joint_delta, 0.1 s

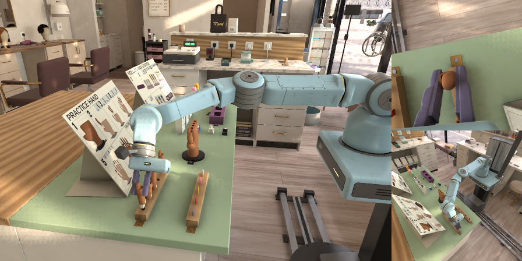R joints -1 87 68 40 -55 68 96, 738 330 89, 0 61 -79, 100 0 0, 17. Torso joints 560. Base. Camera 495 876 514, 14 -91 -40, -99 -16 0

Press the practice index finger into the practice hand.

R529465496550509500518483 B500500500
